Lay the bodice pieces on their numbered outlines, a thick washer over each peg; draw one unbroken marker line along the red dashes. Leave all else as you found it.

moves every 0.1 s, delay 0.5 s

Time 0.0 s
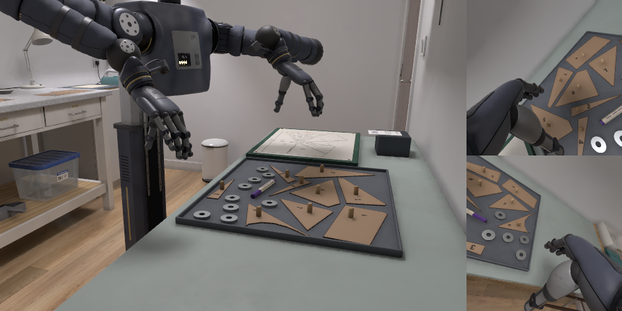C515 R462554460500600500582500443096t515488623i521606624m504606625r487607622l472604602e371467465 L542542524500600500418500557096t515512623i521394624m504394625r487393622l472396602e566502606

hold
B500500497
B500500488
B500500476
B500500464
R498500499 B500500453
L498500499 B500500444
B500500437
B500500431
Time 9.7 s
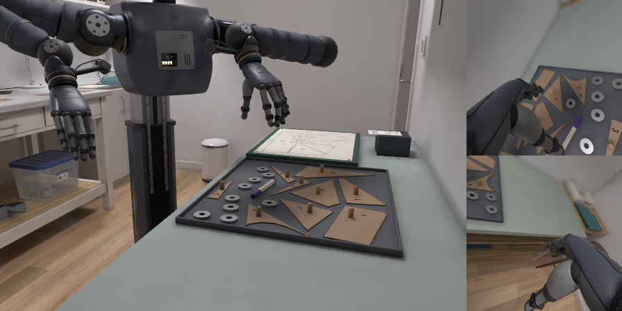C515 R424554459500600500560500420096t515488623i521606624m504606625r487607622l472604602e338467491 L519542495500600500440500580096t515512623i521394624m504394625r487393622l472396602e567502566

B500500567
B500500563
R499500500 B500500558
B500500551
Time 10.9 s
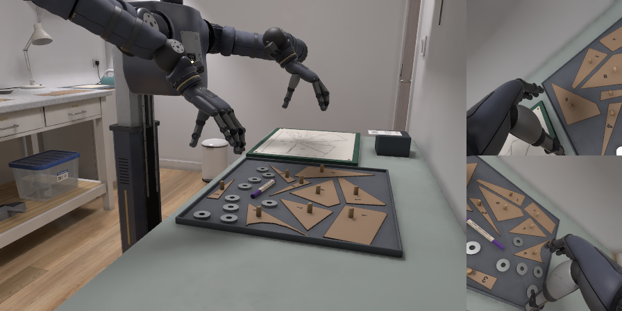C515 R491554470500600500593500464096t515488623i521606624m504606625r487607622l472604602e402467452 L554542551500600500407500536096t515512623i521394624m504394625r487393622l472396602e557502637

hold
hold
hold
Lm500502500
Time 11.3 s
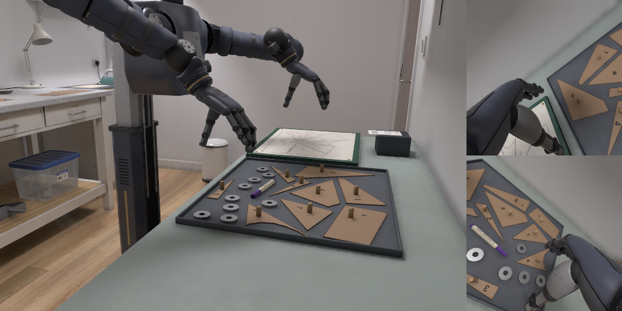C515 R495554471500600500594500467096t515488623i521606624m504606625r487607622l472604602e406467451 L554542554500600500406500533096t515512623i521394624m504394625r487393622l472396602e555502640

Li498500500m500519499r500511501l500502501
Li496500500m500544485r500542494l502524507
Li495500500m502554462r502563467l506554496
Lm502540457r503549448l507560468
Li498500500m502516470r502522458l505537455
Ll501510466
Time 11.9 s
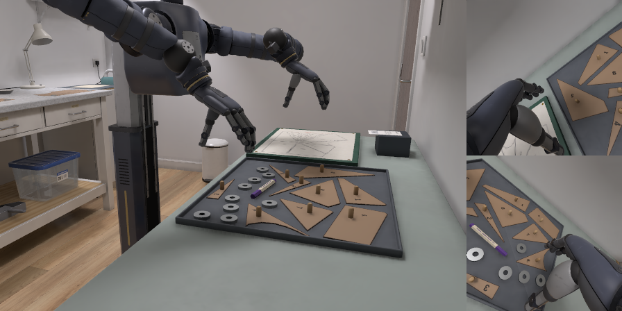C515 R494554471500600500594500467096t515488623i521606624m504606625r487607622l472604602e406467451 L554542554500600500406500533096t515512623i521394624m504396625r487394622l472396602e555502640

Lm500501494l500500486
Lm500501496r500500498l500499494
Rm500498500 Lm500500497r500500498l501500498
Ri498500500m500481499r500489501l500498501 Lr500500498l501500498
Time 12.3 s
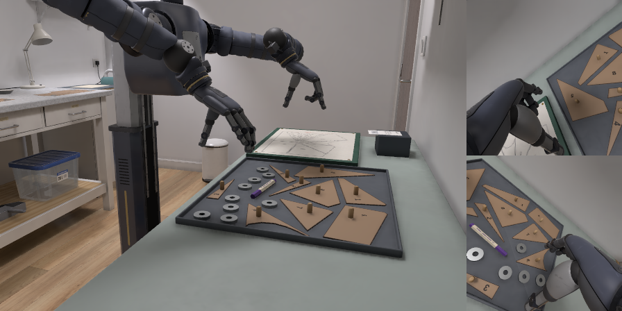C515 R494554471500600500594500467096t515488623i521606624m504606625r487607622l472604602e405467451 L554542554500600500406500533072t515512623i516396624m506455585r490460580l478459585e555502640

Ri496500500m500456485r500458494l502476507 Lr500500498l500500499
Ri495500500m502445462r502437467l506446496
Rm502460457r503451448l507440468
Ri498500500m502484470l505463455 Lr500499499
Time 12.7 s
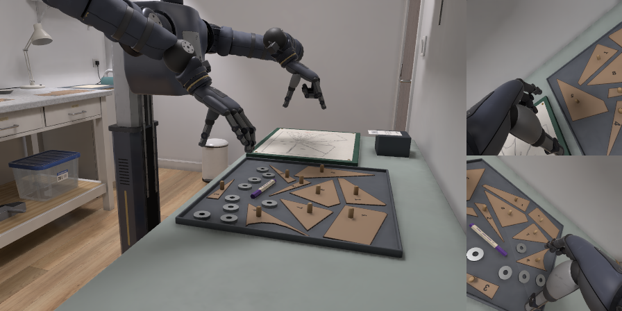C515 R494554471500600500594500467096t515488623i521606624m504606625r487607622l472604602e406467451 L554542554500600500406500533072t515512623i515394624m506457575r490461570l478461561e555502640

Rl501490466
Rm500499494l500500486 Lr500499499
Rm500500495r500500495l500501494
R501500499m500500497
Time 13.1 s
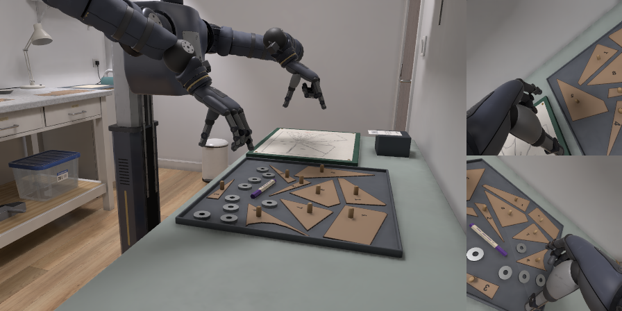C515 R494554471500600500594500467075t515488623i517605624m505552598r489549601l476561605e406467451 L554542554500600500406500533072t515512623i515394624m506456574r490461568l479461560e555502640

R504499496499501500500
R509496490498502500500
R516493483496504499500
R521491477496506499500
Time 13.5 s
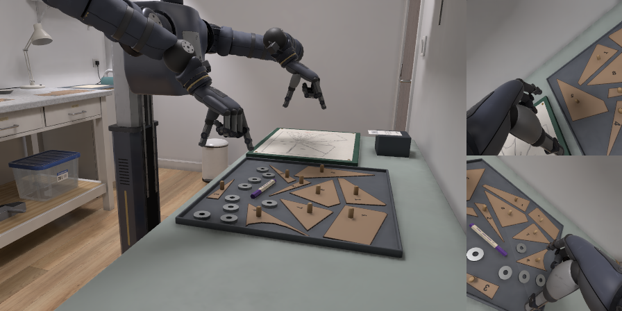C515 R494554471500600500594500467072t515488623i515605624m506543577r490540570l478538563e406467451 L554542554500600500406500533072t515512623i515394624m506456574r490460567l478461560e555502640

R523488472496508500500
R524484470497509501500
R523481470499511501500
R520480470502512501500
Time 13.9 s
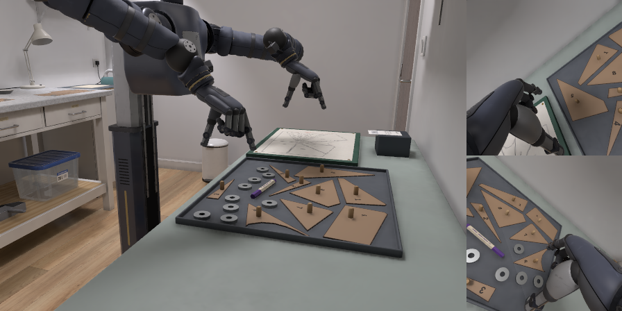C515 R497552468500600498594499465072t515488623i515606624m506544575r490540566l479539560e407470450 L554542554500600500406500533072t515512623i515394624m506456574r490460566l478461560e555502640

R515480472506512502500
R509480475509511504500e512534496 Le500500501
R502482479513510504500e512538499
R495485484516508504500e508537501
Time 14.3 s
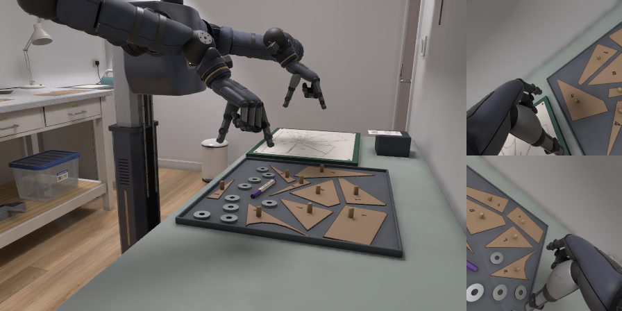C515 R507546455499600493588498453072t515488623i515606624m506544575r490540566l479539560e411482446 L554542554500600500406500533072t515512623i515394624m506456574r490460566l478461560e555502640

R490487487518505503500e508535503
R487488491519503502500e508535505
R485491495519501502500e508528505
R485493497518499501500e506523505
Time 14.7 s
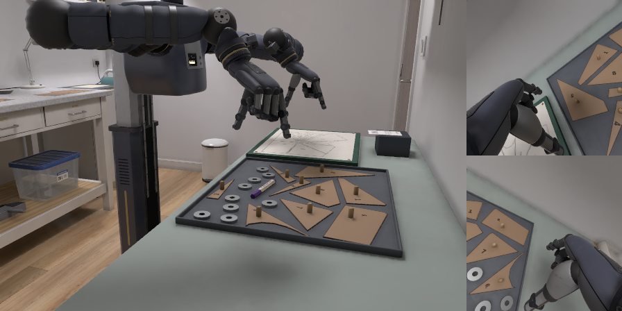C515 R513538444495600505579507439072t515488623i515606624m506544575r490540566l479539560e416497444 L554542554500600500406500533072t515512623i515394624m506456574r490460566l478461560e555502640

R486495498515498500500e504520505
R488497499511498500500e504514504
R492498500508499500500e502509503
hold
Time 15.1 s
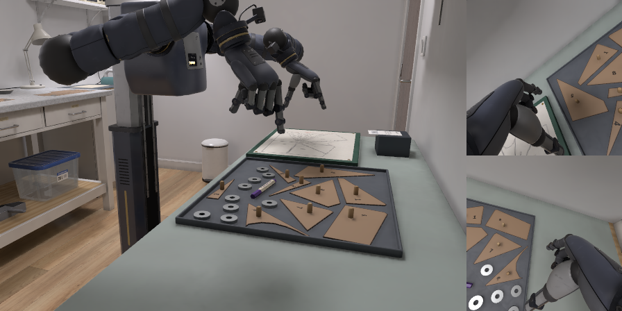C515 R508532440492594534574528438072t515488623i515606624m506544575r490540566l479539560e419511446 L554542554500600500406500533072t515512623i515394624m506456574r490460566l478461560e555502640

R499499500
R500499500
hold
hold
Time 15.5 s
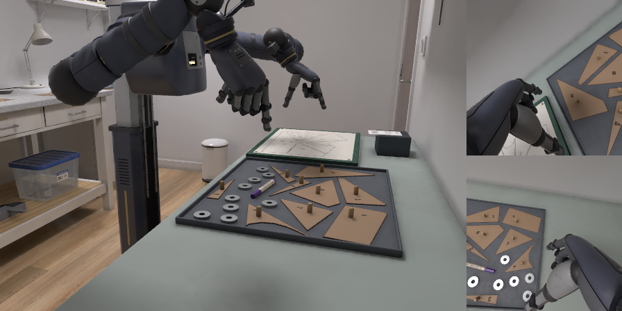C515 R502530440492585552575540447072t515488623i515606624m506544575r490540566l479539560e420518448 L554542554500600500406500533072t515512623i515394624m506456574r490460566l478461560e555502640

hold
hold
hold
L499500499499500501500
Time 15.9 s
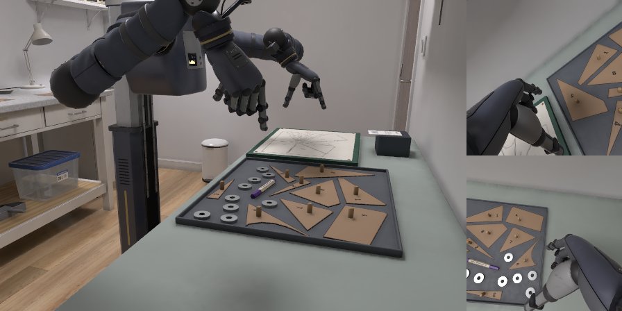C515 R501530440491584554575541448072t515488623i515606624m506544575r490540566l479539560e420518448 L554542554500600500406500533072t515512623i515394624m506456574r490460566l478461560e555502640

L497500498498500502500e499507501
L495500498497499504500e498512501
L494500498495499505500e497513503
L493499497494498506500e496517502
L493498497493498507500e495520503
L493498498493498508500e494521505
L493498499492497509500e492524505
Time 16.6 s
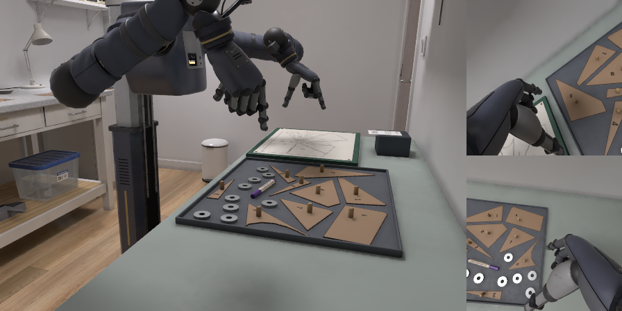C515 R501530440491584554575541448072t515488623i515606624m506544575r490540566l479539560e420518448 L553542553498600498406499533072t515512623i515394624m506456575r490460566l478461560e555505640

L493498500491496510500e490527506
L495498502490495511500e487529508
L497497504489494512500e485530509
L499498507489493512500e482533510
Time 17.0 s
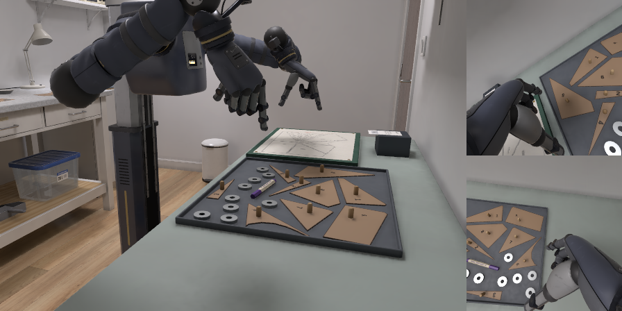C515 R501530440491584554575541448072t515488623i515606624m506544575r490540566l479539560e420518448 L550541552488599489405492531072t515512623i515394624m506456575r490460566l478461560e553513641

L501499510489492512500e480532511
L503500514489490513500e477531512
L505501518489489513500e473532514
L507503522490488513500e470531515
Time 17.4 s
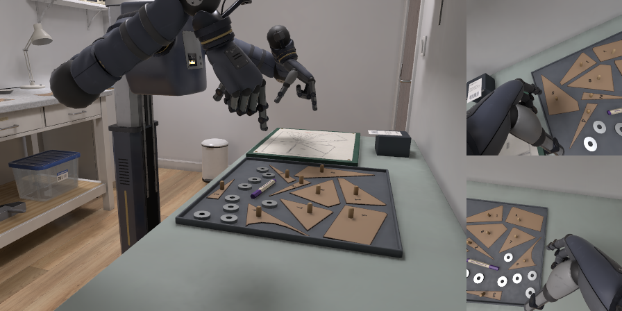C515 R501530440491584554575541448072t515488623i515606624m506544575r490540566l479539560e420518448 L547540552474593474406481526072t515512623i515394624m506456575r490460566l478461560e547525645

L509505527490487512500e468529516
L510508532491486512500e465527518
L510511537492485512500e463524519
L509512541493484511500e461521520
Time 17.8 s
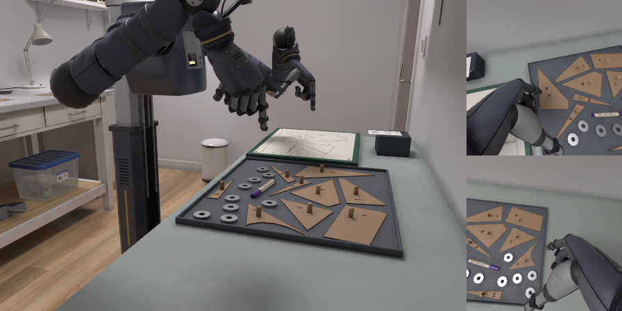C515 R501530440491584554575541448072t515488623i515606624m506544575r490540566l479539560e420518448 L547539556462580455408466518072t515512623i515394624m506456575r490460566l478461560e537539650

L508514545495483510500e459518520
L507515548496483509500e458514520
L504516551497483508500e457510521
L501516554499483508500e457506521
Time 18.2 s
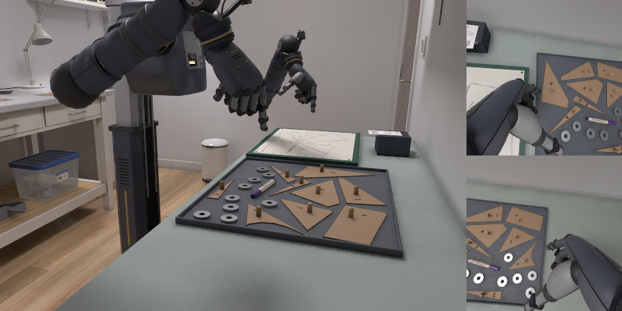C515 R501530440491584554575541448072t515488623i515606624m506544575r490540566l479539560e420518448 L551541568459565436413451506072t515512623i515394624m506456575r490460566l478461560e522551658

L498515555500483507500e458502520
L495513556501483506500
L492511556503484506500
L490509554504485505500e462492519
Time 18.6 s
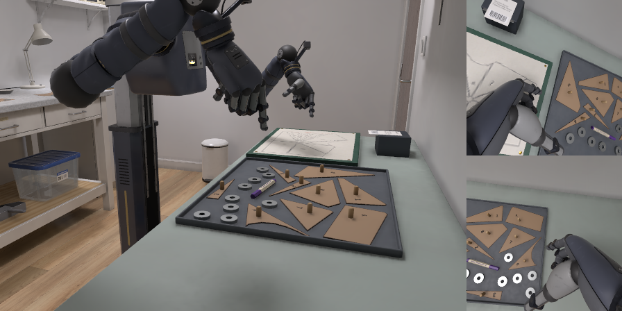C515 R501530440491584554575541448072t515488623i515606624m506544575r490540566l479539560e420518448 L555547588469553421422438489072t515512623i515394624m506456575r490460566l478461560e503558668

L489507553505485504500e463489518
L487504550505486504500e465487517
L486502547506488503500e468486516
L485500544506489502500e471485514
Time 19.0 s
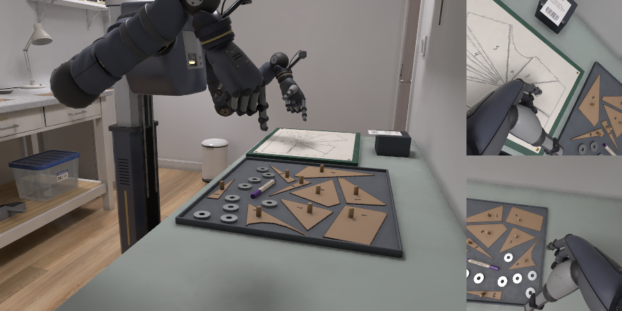C515 R501530440491584554575541448072t515488623i515606624m506544575r490540566l479539560e420518448 L555553612485551415434431470072t515512623i515394624m506456575r490460566l478461560e485558677

L486497540506490502500e474485513
L486495536506492502500e478484512
L487494532506493502500e481484510
L488494527506494501500e483485509
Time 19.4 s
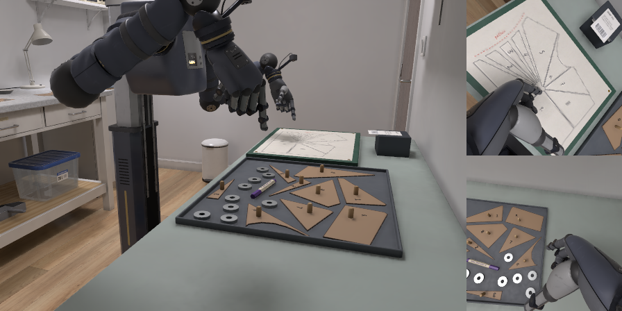C515 R501530440491584554575541448072t515488623i515606624m506544575r490540566l479539560e420518448 L550556635500556417447430452072t515512623i515394624m506456575r490460566l478461560e469552684

L490494523506495501500e485486508
L492494519505495501500e488488507
L494495515504496500500e490491505
L495496511503498500500e493493503
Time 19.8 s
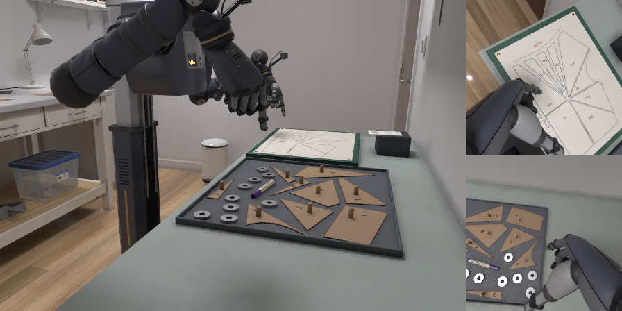C515 R501530440491584554575541448072t515488623i515606624m506544575r490540566l479539560e420518448 L545554653510564424457434439072t515512623i515394624m506456575r490460566l478461560e458545690

L496497508e495495502
L498499504501499500500
hold
L500500500
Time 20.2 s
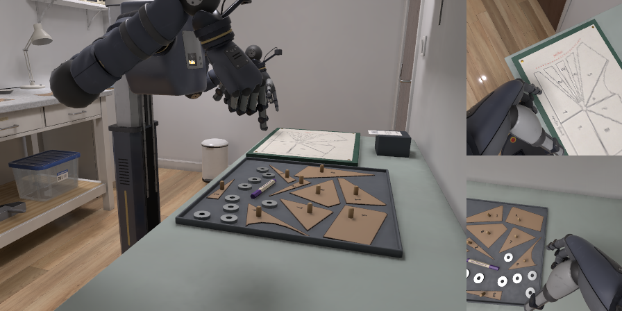C515 R501530440491584554575541448072t515488623i515606624m506544575r490540566l479539560e420518448 L541552663515570430463439430072t515512623i515394624m506456575r490460566l478461560e453540693

hold
hold
B499500499
B495500492
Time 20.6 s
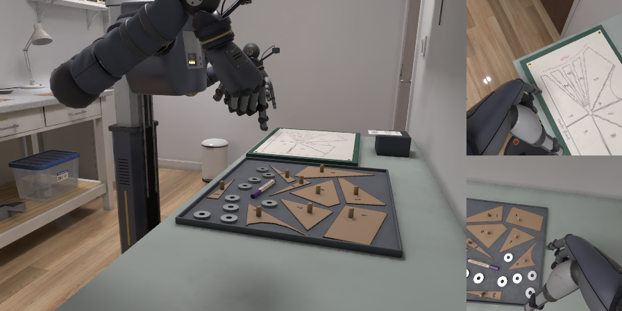C515 R501530440491584554575541448072t515488623i515606624m506544575r490540566l479539560e420518448 L540551666517572432464440428072t515512623i515394624m506456575r490460566l478461560e451539693

B488500481
R497499500 B480501468
L498499500 B472501456
R496499500 B466502447
L499499500 B461502439
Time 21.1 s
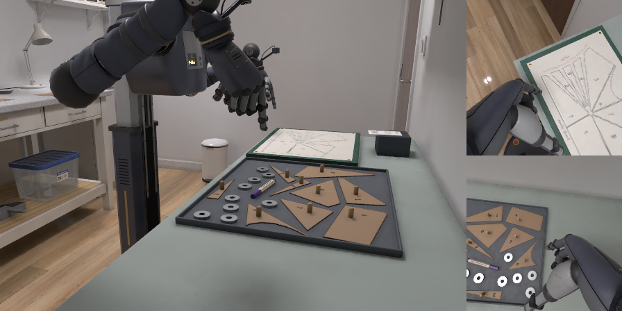C515 R500530440492584554575541448072t515488623i515606624m506544575r490540566l479539560e419518449 L540551665516572432464440428072t515512623i515394624m506456575r490460566l478461560e451539693

B457503432
R499500501 B453503428
B452503425
L499500501 B452503425
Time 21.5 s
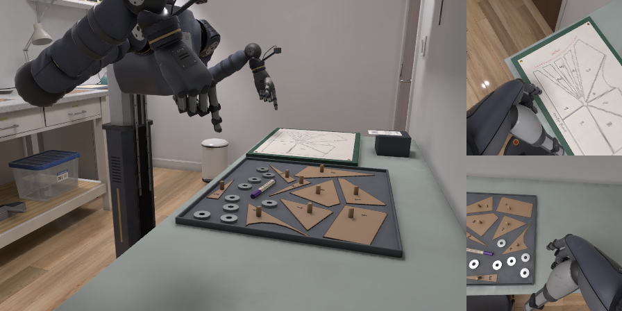C515 R470530438498584554568541439072t515488623i515606624m506544575r490540566l479539560e391518457 L539551656508572431455440433072t515512623i515394624m506456575r490460566l478461560e455539695

B453503425
R501500500500500500500 B455503430
B459503435
B463502443
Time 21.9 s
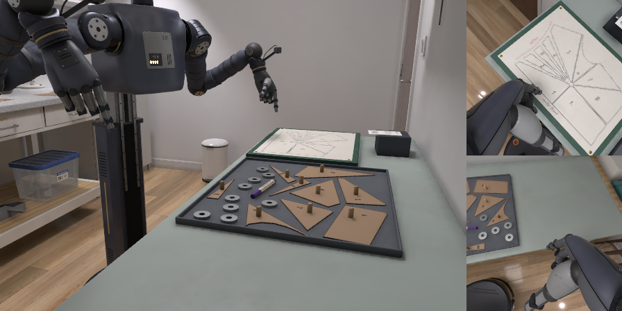C515 R419530443511584553553541425072t515488623i515606624m506544575r490540566l479539560e347519479 L534551641492572431442440445072t515512623i515394624m506456575r490460566l478461560e461539698

R502500500 B469502453
L501501500 B476501464
R503500499 L501501500 B483501475
L502501500500500501500 B491501487
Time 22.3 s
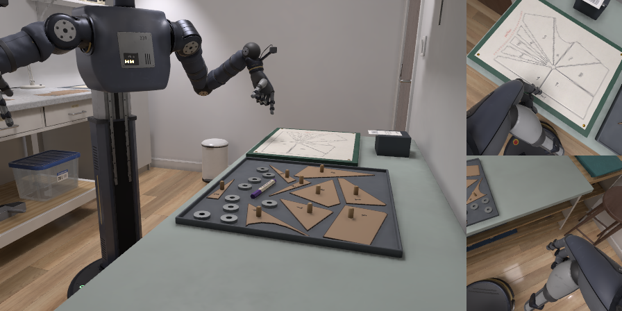C515 R371530459522584550535541416072t515488623i515606624m506544575r490540566l479539560e308519510 L526551627478572434431440459072t515512623i515394624m506456575r490460566l478461560e468539698

R503500498 L501500500 B500501494
B510501495
B521500490
B532500484
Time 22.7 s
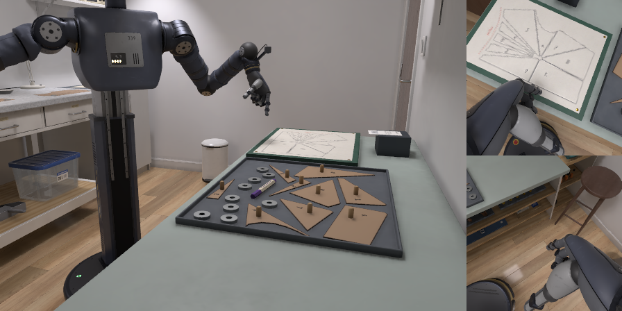C515 R347530473528584547525540412072t515488623i515606624m506544575r490540566l479539560e291519530 L521551622470572437427441467072t515512623i515394624m506456575r490460566l478461560e471539699

B541500479
R500502497 L501501497 B549499476
R500501499 B556499472
B561498472
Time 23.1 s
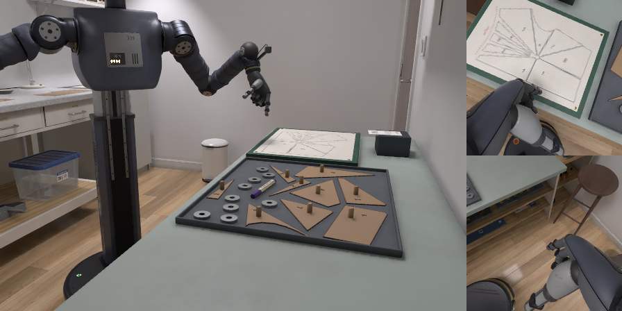C515 R347529470529584546524540412072t515488623i515606624m506544575r490540566l479539560e291519528 L523551617469571437427440469072t515512623i515394624m506456575r490460566l478461560e474539694

B564498470
B566498470
B566498471
B564498472
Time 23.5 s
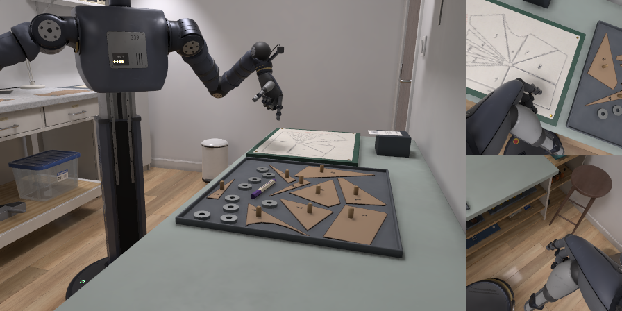C515 R348530455531584544518541410072t515488623i515606624m506544575r490540566l479539560e295519517 L532551590464571439425440473072t515512623i515394624m506456575r490460566l478461560e488539671

R499500500 B560498474
B555498477
B547499480
B539499485
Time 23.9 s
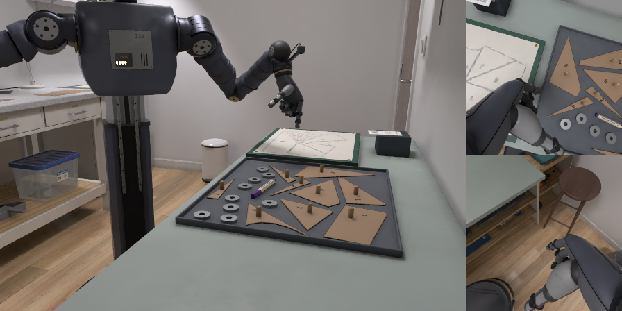C515 R347530434535584542510541409072t515488623i515606624m506544575r490540566l479539560e300519501 L543551552459571443423440480072t515512623i515394624m506456575r490460566l478461560e506539637

R500499502 B529499488
L500499503 B519499492
hold
B501500505
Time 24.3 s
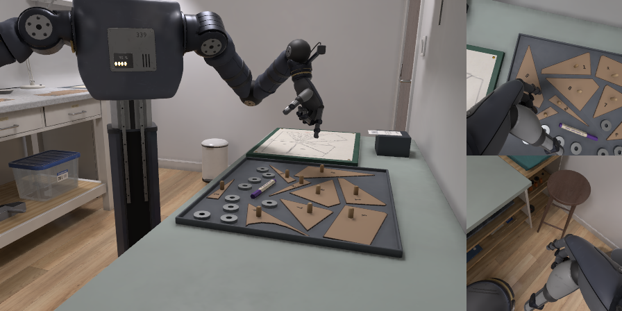C515 R344530416538584539503541409072t515488623i515606624m506544575r490540566l479539560e303519486 L549551519455571446421440486072t515512623i515394624m506456575r490460566l478461560e518539607

R500498503 B499500514
B500500525
B500500535
R502501498 L501501499 B500500543
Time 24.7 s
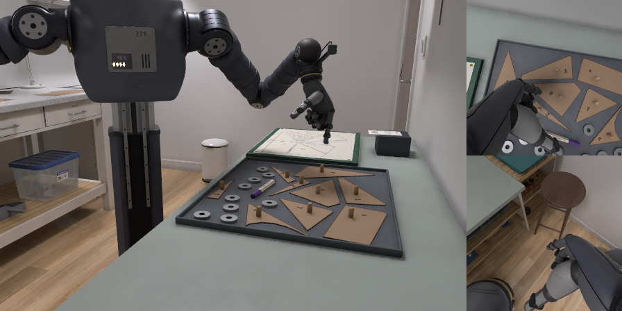C515 R343530409539584538501541409072t515488623i515606624m506544575r490540566l479539560e304519481 L550551507454572448421440488072t515512623i515394624m506456575r490460566l478461560e522539596

R501500500500499500500 B500500551
R500499501 L500500502 B500500559
R501499500 B500500566
B500500571
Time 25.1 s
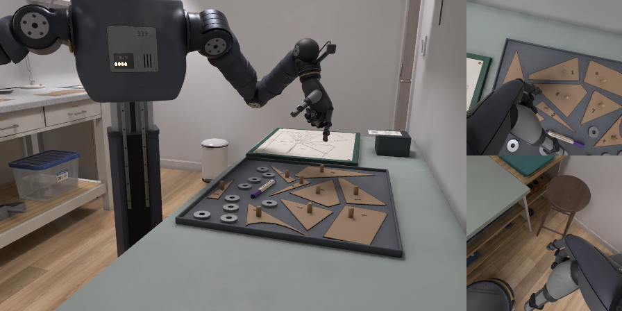C515 R353530405537584540507541409072t515488623i515606624m506544575r490540566l479539560e308519473 L552551517457571444422440483072t515512623i515394624m506456575r490460566l478461560e518539602

L500500500 B500500575
B500500577
B500500579
L500500501 B500500579
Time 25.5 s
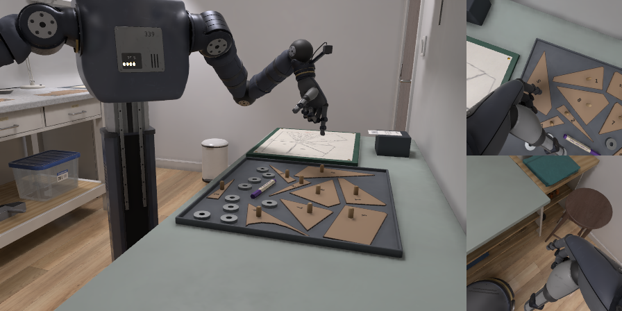C515 R378530394529584546523541412072t515488623i515606624m506544575r490540566l479539560e322518453 L555551540468571438426440469072t515512623i515394624m506456575r490460566l478461560e506539618

B500500579
B500500576
B500500572
B500500566
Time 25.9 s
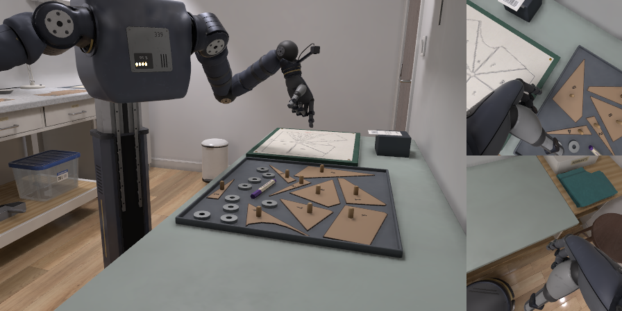C515 R414530387517584552543541420072t515488623i515606624m506544575r490540566l479539560e346518432 L552551570483571432435440453072t515512623i515394624m506456575r490460566l478461560e487539635

B501499560
L500500499 B501499552
B500499544
R499500500 B500499535
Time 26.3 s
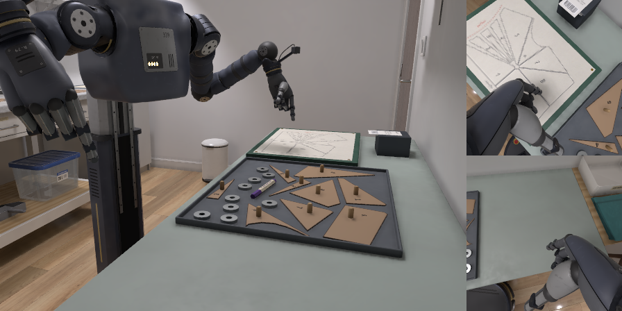C515 R451530389505584554561541432072t515488623i515606624m506544575r490540566l479539560e374518417 L542551599499571430448440439072t515512623i515394624m506456575r490460566l478461560e464539647

R498500500 L500499500 B500499526
B500499516
R499500499 L501500499
hold
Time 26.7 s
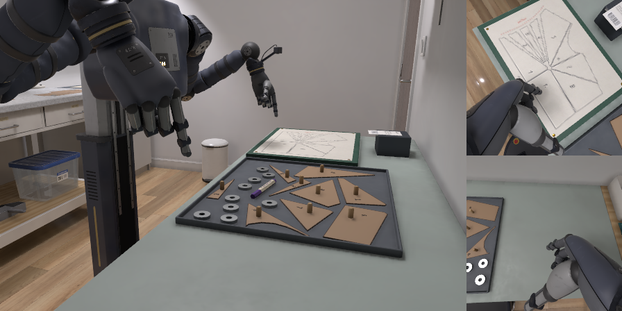C515 R476530396496584554571541443072t515488623i515606624m506544575r490540566l479539560e395518410 L532551617511571431459440432072t515512623i515394624m506456575r490460566l478461560e446539651

hold
hold
hold
Lt500499500i500501500 B500500500
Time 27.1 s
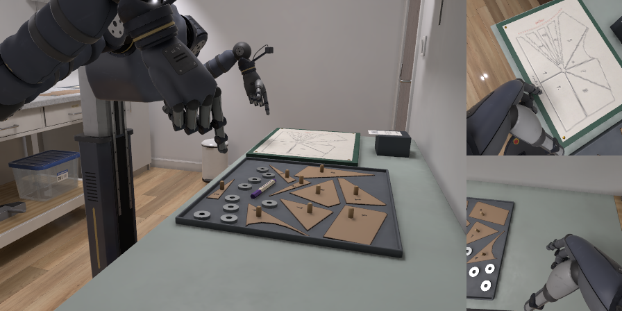C515 R483530399493584554574541447072t515488623i515606624m506544575r490540566l479539560e402518409 L528551623514571431462440430072t515512623i515394624m506456575r490460566l478461560e441539653

L502500496501502500500t500491502i500509502
L506501491502505500500t500488501i500512501
L511502484503509500500t500486499i500515496
L515504477505513500500t500489495i500512492
L518504472506516500500t500489489i501513483
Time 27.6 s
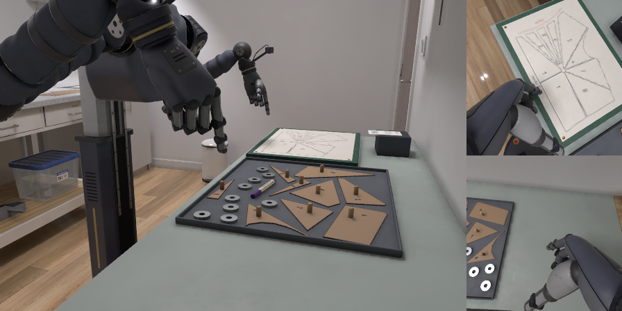C515 R483530398493584554574541446072t515488623i515606624m506544575r490540566l479539560e402518409 L528551623514571431462440430071t515512623i515395624m506456575r490460566l478461560e441539653

L520504469506517500500t501489484i501511486
L520504468506517499500t501490487i501510492
L519504468505518499500t501488493i501510499
L518504468505518498500t501490498
